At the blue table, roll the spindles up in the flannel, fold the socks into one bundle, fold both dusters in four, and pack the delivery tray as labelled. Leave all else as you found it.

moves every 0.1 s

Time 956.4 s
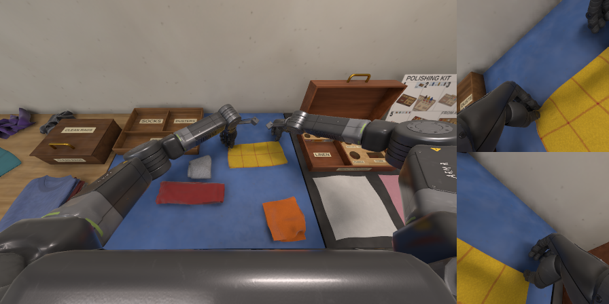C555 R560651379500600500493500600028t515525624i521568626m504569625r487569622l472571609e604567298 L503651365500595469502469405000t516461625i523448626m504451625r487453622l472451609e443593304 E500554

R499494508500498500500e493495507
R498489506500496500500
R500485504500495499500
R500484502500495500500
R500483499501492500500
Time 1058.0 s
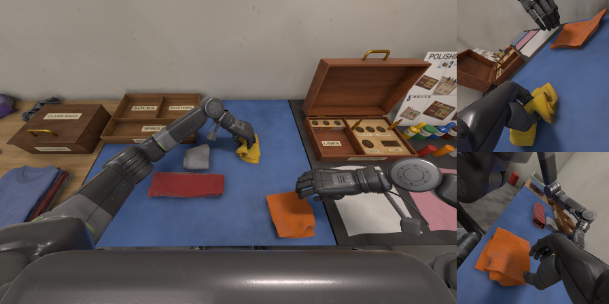C557 R562619284487599502402486517034t515522624i521571625m504571625r488572621l473573610e637547225 L516632342512599500402512515004t515460623i521442625m504441624r487444621l472442609e429597299 E500554

L499489500
L499489500t501494498r500501500
L499489500i499505498
L499490500
L499491499
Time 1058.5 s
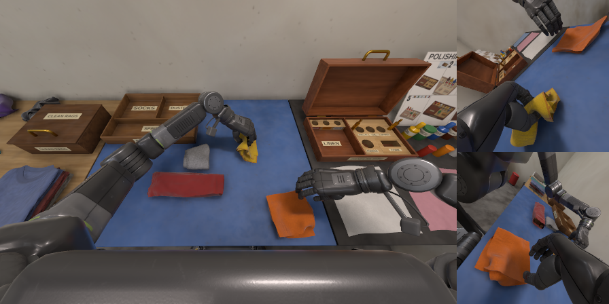C557 R562619284487599502402486517034t515522624i521571625m504571625r488572621l473573610e637547225 L516627342512599500402512515004t515460623i521442625m504441625r487444622l472443609e429595300 E500554

L499494499
hold
Li500505499
hold
hold
Lt501493498m500501499r500501500l500501500
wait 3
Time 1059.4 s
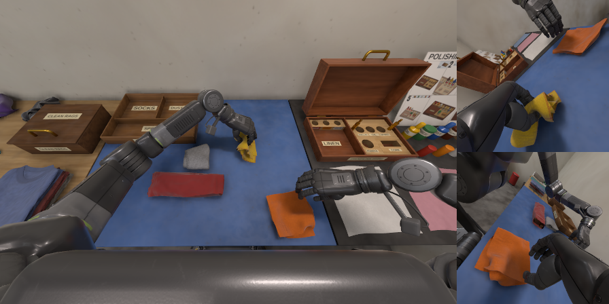C557 R562619284487599502402486517034t515522624i521571625m504571625r488572621l473573610e637547225 L516626342512599500402512515004t515460623i521442625m504441624r487445622l472444609e428594300 E500554

L499491501499498500500
L499483502499497500500
L498480503500496499500
L496482503500496499500
L495482504499496499500
